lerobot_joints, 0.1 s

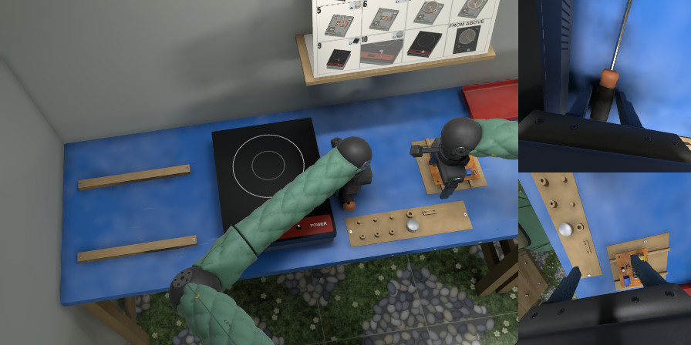R joints 67 57 -85 122 -109 85 -18, 623 -244 117, 0 0 -100, 99 -12 0, 90. L joints 50 23 -71 99 54 -96 60, 698 -27 16, 0 0 -100, -13 -99 0, 44. Torso joints 767. Base. Camera 105 317 1415, 46 -8 -89, -26 -96 -5
{"right_j1.pos": 66.6, "right_j2.pos": 56.9, "right_j3.pos": -84.7, "right_j4.pos": 121.6, "right_j5.pos": -109.2, "right_j6.pos": 84.6, "right_j7.pos": -17.9, "right_grip.pos": 82, "left_j1.pos": 50.0, "left_j2.pos": 23.2, "left_j3.pos": -70.6, "left_j4.pos": 99.0, "left_j5.pos": 53.8, "left_j6.pos": -96.0, "left_j7.pos": 60.0, "left_grip.pos": 40, "t1.pos": 767.5, "forward.pos": 0.0, "left.pos": 0.0, "turn_left.pos": 0.0}

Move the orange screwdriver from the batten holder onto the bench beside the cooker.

{"right_j1.pos": 66.6, "right_j2.pos": 56.9, "right_j3.pos": -84.7, "right_j4.pos": 121.6, "right_j5.pos": -109.2, "right_j6.pos": 84.6, "right_j7.pos": -17.9, "right_grip.pos": 82, "left_j1.pos": 50.2, "left_j2.pos": 23.3, "left_j3.pos": -70.5, "left_j4.pos": 99.4, "left_j5.pos": 53.9, "left_j6.pos": -96.4, "left_j7.pos": 60.2, "left_grip.pos": 40, "t1.pos": 767.6, "forward.pos": 0.1, "left.pos": 0.0, "turn_left.pos": 0.0}
